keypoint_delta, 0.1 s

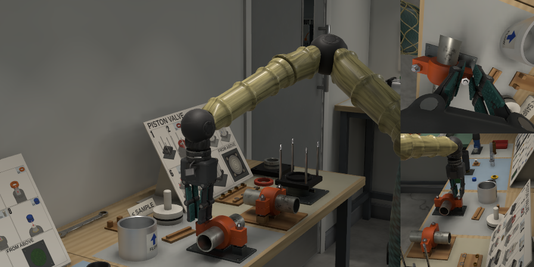R -14 584 1570, 0 100 0, -83 0 56, 20. Camera 683, 0 23 97, 100 2 0

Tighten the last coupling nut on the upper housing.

R500500499485499512517500490
